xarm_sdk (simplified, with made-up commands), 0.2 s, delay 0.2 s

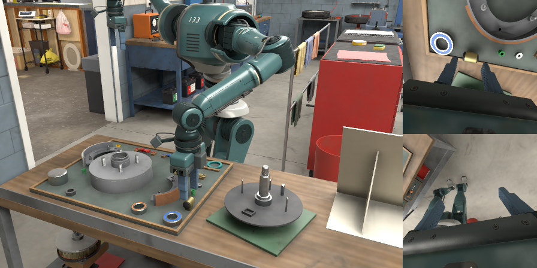R 302 -286 1188, 0 0 -100, 0 -100 0, 110. L 410 531 931, 0 1 -100, -83 -55 0, 48. Base. Camera 810 1270 1444, -47 -79 -39, -86 51 0
right.set_servo_cartesian([301.9, -286.5, 1187.8, -180.0, 0.0, 0.0])
right.set_gripper_position(850)
left.set_servo_cartesian([410.1, 530.6, 930.9, -180.0, 0.5, -56.4])
left.set_gripper_position(373)
base.move(0.0, 0.0, 0.0)

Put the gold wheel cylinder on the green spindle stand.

right.set_servo_cartesian([302.0, -286.5, 1187.7, -180.0, 0.0, 0.0])
left.set_servo_cartesian([410.5, 528.1, 895.5, -180.0, 0.4, -56.2])
